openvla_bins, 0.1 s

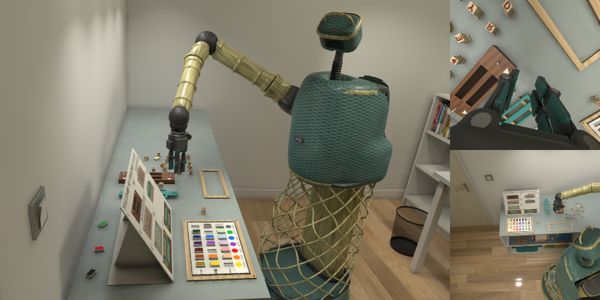R -214 75 1631, -9 93 37, 62 34 -70, 34. Base. Camera 799, 9 -92 -37

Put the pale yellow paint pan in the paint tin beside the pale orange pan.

117 119 147 128 123 126 78 128 128 128
